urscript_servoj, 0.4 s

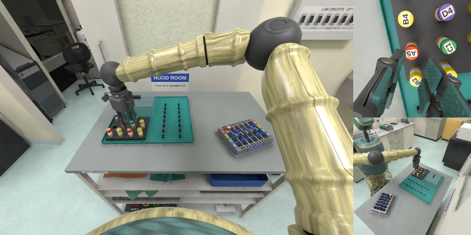R joints 116 -5 77 95 116 75 17, 546 322 120, 0 -1 -100, 97 -25 0, 30. Torso joints 557. Head 11 42. Camera 133 15 553, 73 14 -66, 19 -98 0
servoj([2.0291, -0.0809, 1.3465, 1.6554, 2.0224, 1.3041, 0.2979])
rq_move(188)
set_torso([0.557])
set_head([0.1868, 0.7257])

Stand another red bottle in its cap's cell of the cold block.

servoj([2.0101, -0.2445, 1.3641, 1.4907, 2.0324, 1.3167, 0.3074])
set_head([0.1882, 0.7263])
